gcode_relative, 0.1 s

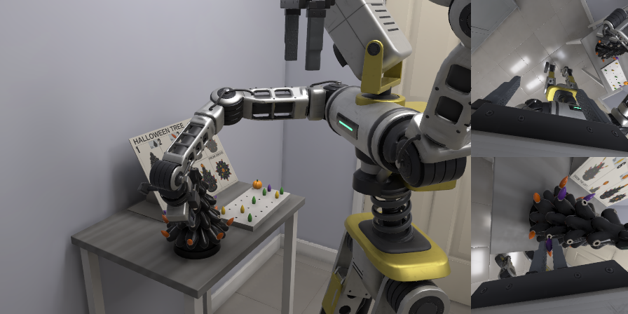R 459 -144 142, -24 -53 -81, -14 -81 57, 12. L 280 195 591, 0 0 -100, 0 -100 0, 110. Base. Camera 480 864 669, -13 -93 -34, -99 14 0

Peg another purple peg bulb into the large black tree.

T1 G91 G1 X-1.4 Y-1.3 Z-2.1 A0.0 B0.0 C0.0 S0.3
